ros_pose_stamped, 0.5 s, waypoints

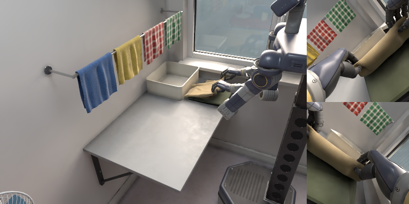R 415 -368 871, 62 5 -79, 78 11 62, 2, tips 18 45 121, 22 63 126, 5 61 125, -12 55 122, -27 56 109. L 416 -175 871, 61 -6 -79, -76 23 -61, 2, tips 16 -43 122, 17 -61 126, 4 -59 125, -12 -54 121, -28 -54 109. Base. Camera -2 1299 1808, 45 -70 -56, -86 -50 -7
right_pose: {position: {x: 0.4154, y: -0.3681, z: 0.8706}, orientation: {x: 0.622, y: 0.711, z: 0.236, w: 0.226}}
right_gripper: {position: 0.0024}
right_thumb: {thumb_x: 0.0182, thumb_y: 0.0446, thumb_z: 0.1212}
right_index: {index_x: 0.0221, index_y: 0.0634, index_z: 0.1261}
right_middle: {middle_x: 0.0048, middle_y: 0.0607, middle_z: 0.1254}
right_ring: {ring_x: -0.0125, ring_y: 0.0554, ring_z: 0.1220}
right_little: {little_x: -0.0272, little_y: 0.0563, little_z: 0.1092}
left_pose: {position: {x: 0.4159, y: -0.1753, z: 0.8713}, orientation: {x: -0.579, y: 0.748, z: -0.223, w: 0.236}}
left_gripper: {position: 0.0018}
left_thumb: {thumb_x: 0.0163, thumb_y: -0.0431, thumb_z: 0.1217}
left_index: {index_x: 0.0170, index_y: -0.0610, index_z: 0.1259}
left_middle: {middle_x: 0.0044, middle_y: -0.0587, middle_z: 0.1253}
left_ring: {ring_x: -0.0119, ring_y: -0.0540, ring_z: 0.1207}
left_little: {little_x: -0.0277, little_y: -0.0544, little_z: 0.1091}
base: {forward: 0.0000, left: 0.0000, turn_left: 0.000}

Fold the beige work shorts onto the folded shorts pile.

right_pose: {position: {x: 0.3931, y: -0.3695, z: 0.8456}, orientation: {x: 0.621, y: 0.710, z: 0.241, w: 0.230}}
right_gripper: {position: 0.0000}
right_thumb: {thumb_x: 0.0197, thumb_y: 0.0703, thumb_z: 0.1071}
right_index: {index_x: 0.0198, index_y: 0.0412, index_z: 0.1172}
right_middle: {middle_x: 0.0049, middle_y: 0.0506, middle_z: 0.1203}
right_ring: {ring_x: -0.0123, ring_y: 0.0542, ring_z: 0.1216}
right_little: {little_x: -0.0280, little_y: 0.0573, little_z: 0.1093}
left_pose: {position: {x: 0.3936, y: -0.1767, z: 0.8463}, orientation: {x: -0.578, y: 0.747, z: -0.226, w: 0.240}}
left_gripper: {position: 0.0000}
left_thumb: {thumb_x: 0.0198, thumb_y: -0.0701, thumb_z: 0.1068}
left_index: {index_x: 0.0195, index_y: -0.0383, index_z: 0.1167}
left_middle: {middle_x: 0.0049, middle_y: -0.0489, middle_z: 0.1208}
left_ring: {ring_x: -0.0117, ring_y: -0.0520, ring_z: 0.1198}
left_little: {little_x: -0.0276, little_y: -0.0543, little_z: 0.1091}
base: {forward: 0.0001, left: 0.0003, turn_left: 0.000}
